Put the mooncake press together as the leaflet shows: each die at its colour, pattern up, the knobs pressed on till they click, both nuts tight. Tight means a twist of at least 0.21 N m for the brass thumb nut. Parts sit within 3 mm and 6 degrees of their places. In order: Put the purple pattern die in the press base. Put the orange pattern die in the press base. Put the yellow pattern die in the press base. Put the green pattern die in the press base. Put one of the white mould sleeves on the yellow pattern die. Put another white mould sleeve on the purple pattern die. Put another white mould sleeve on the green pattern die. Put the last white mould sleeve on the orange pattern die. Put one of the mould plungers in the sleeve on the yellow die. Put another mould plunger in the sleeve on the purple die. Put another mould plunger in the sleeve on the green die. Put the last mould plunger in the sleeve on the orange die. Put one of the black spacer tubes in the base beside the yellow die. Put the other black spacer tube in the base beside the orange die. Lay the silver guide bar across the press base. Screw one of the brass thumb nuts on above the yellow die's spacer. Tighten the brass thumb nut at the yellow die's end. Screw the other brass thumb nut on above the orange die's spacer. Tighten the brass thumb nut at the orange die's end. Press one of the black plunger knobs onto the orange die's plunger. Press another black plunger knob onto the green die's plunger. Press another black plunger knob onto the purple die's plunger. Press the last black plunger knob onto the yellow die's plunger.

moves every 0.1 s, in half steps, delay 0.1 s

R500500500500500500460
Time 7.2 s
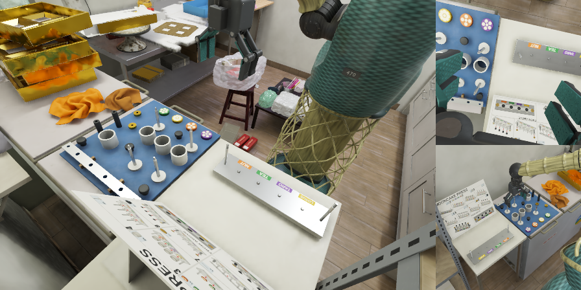C546 R506559370500600499576499435112e524458481

R499512506500490500460
R494532515500478500460
R490550524500464500465
R488558530500450500500
R488558530500444500500e450544529
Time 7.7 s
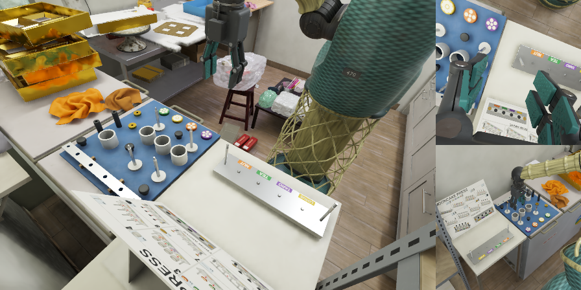C546 R504568375500600499590500457064e518463485

R491554527500444500500e450546527
R492550525500444500500e457544524
R492548525500444500500e461542523
R492548523500444500500e464544522
R492548523500444500500e464544520
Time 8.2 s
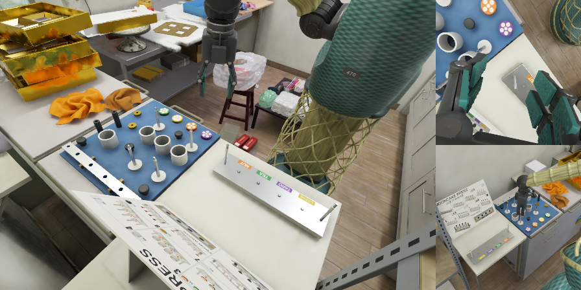C546 R501582382500600499600500509064e506475491

R490550524500444500500e466544520
R490550522500444500500e468542519
R492554525500444500500e468544519
R492554525500446500500e470544519
R491560529500446500500e470548519
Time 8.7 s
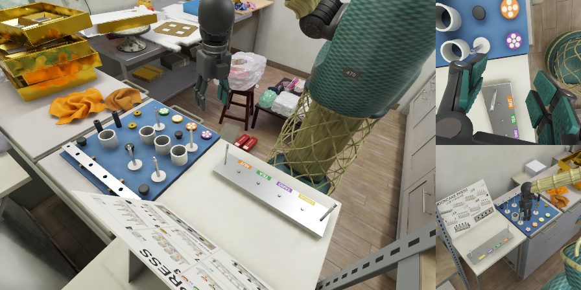C546 R498596388500600499582500557064e497487497

R488568532500444500500e470550521
R489582528500454500500e473546510
R493594519500472500500e475544492
R498588510500486500500e480538481
R501570502e485528478
